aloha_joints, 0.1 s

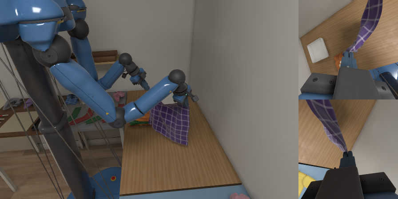R joints -7 22 102 17 -100 -115, 607 -89 374, 35 33 -88, 69 54 48, 2. L joints -25 -4 140 -15 -109 -26, 425 115 390, 50 4 -87, -58 -73 -36, 2. Torso joints 839. Camera 319 -837 895, 10 84 -53, 99 -15 -5
[-0.438, -0.066, 2.446, -0.264, -1.908, -0.446, 0.02, -0.117, 0.384, 1.789, 0.300, -1.753, -2.014, 0.02, 0.839]

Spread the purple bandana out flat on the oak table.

[-0.429, -0.089, 2.431, -0.247, -1.898, -0.509, 0.00, -0.137, 0.408, 1.772, 0.264, -1.789, -2.073, 0.01, 0.839]
